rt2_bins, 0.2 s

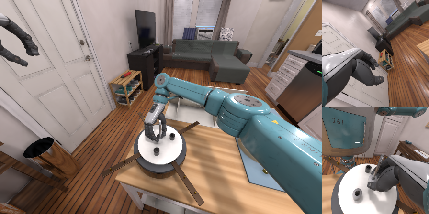R 444 5 170, -34 -27 -90, -62 78 0, 23, tips 15 27 125, 21 65 125, 4 64 126. L 507 388 463, 34 1 -94, -94 -5 -34, 33, tips 15 -23 124, 21 -71 125, 4 -71 125. Base. Head 0 39. Camera 174 0 544, 78 0 -63, 0 -100 0

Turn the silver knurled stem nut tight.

0 128 128 128 128 128 83 240 129 134 126 128 124 127 128 127 127 128 128 128 128 128 128 168 128 128 128 128 128 128 128 128 128 128 128 128 128 128
